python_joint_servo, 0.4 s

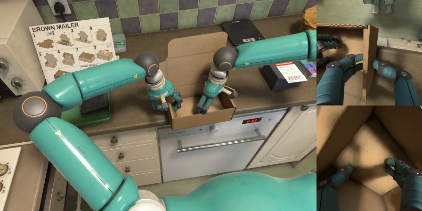R joints 146 54 -107 106 -61 65 113, 467 -41 965, 6 10 -99, -75 66 2, 74, tips 0 -46 145, 12 45 147, -12 45 147. L joints 145 73 -105 114 -56 64 153, 453 107 996, 3 -28 -96, -4 96 -28, 13, tips 0 12 140, 12 -18 144, -12 -18 144. Torso joints 392. Base. Camera -15 183 1617, 62 -5 -79, -14 -99 -5
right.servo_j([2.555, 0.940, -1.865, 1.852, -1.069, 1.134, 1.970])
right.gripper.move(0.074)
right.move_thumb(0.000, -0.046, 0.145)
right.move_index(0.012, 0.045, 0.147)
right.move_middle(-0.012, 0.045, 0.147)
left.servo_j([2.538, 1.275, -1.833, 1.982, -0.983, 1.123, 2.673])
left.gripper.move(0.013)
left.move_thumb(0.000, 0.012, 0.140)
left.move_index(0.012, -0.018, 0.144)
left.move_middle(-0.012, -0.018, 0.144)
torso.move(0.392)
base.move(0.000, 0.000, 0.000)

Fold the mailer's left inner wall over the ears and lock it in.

right.servo_j([2.545, 0.929, -1.881, 1.868, -1.093, 1.111, 1.990])
right.gripper.move(0.075)
right.move_thumb(0.000, -0.043, 0.146)
right.move_index(0.012, 0.054, 0.148)
left.servo_j([2.474, 1.340, -1.814, 2.005, -0.951, 1.045, 2.606])
left.gripper.move(0.000)
left.move_thumb(0.000, -0.003, 0.134)
left.move_index(0.012, 0.000, 0.138)
left.move_middle(-0.012, 0.000, 0.138)
torso.move(0.391)
